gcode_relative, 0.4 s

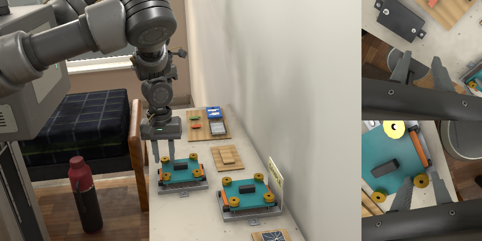R 427 -51 57, 0 -1 -100, -99 12 0, 33. L 441 179 152, 1 0 -100, 42 -91 0, 36. Camera 491 -902 592, -1 90 -44, 100 -3 -8

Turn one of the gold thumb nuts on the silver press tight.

T1 G91 G1 X-0.1 Y-0.1 Z-0.4 A0.0 B0.0 C0.3 S0.0
